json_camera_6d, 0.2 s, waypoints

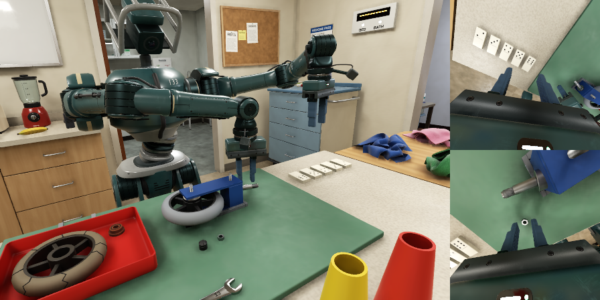R 63 83 741, 5 95 31, -99 9 -12, 26. L 278 -88 752, 5 95 31, -70 25 -66, 53. Base. Camera 360, -5 -95 -31
{"right": {"position": [0.063, 0.083, 0.741], "rotation": [0.140, 0.304, -0.942, -0.989, 0.086, -0.119], "gripper": 0.026}, "left": {"position": [0.278, -0.088, 0.752], "rotation": [0.709, 0.180, -0.682, -0.704, 0.254, -0.664], "gripper": 0.053}, "base": [0.000, 0.000, 0.000]}

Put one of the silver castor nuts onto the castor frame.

{"right": {"position": [0.064, 0.096, 0.746], "rotation": [0.131, 0.306, -0.943, -0.990, 0.084, -0.110], "gripper": 0.026}, "left": {"position": [0.279, -0.088, 0.751], "rotation": [0.709, 0.180, -0.682, -0.704, 0.254, -0.664], "gripper": 0.053}, "base": [0.000, 0.000, 0.000]}
